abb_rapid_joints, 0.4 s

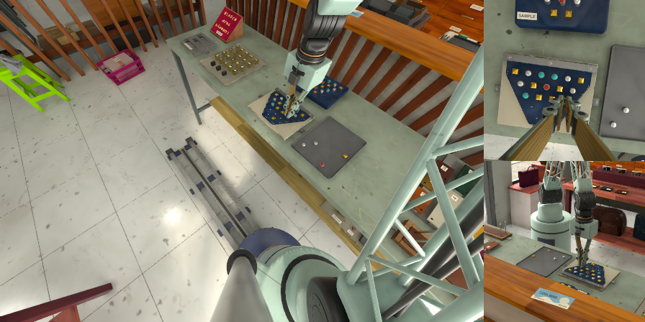R joints -31 29 118 0 33 51, 591 334 913, 0 0 -100, -34 -94 0, 5. Torso joints 48. Camera 34 243 1457, 38 24 -89, 52 -85 0
MoveAbsJ [-30.8,29.3,117.5,0.0,33.1,50.7], vmax, fine, tool0;
g_MoveTo 5.4;
Set_torso [47.9];

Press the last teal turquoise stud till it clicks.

MoveAbsJ [-30.8,29.6,117.7,0.0,32.6,50.7], vmax, fine, tool0;
g_MoveTo 0.1;
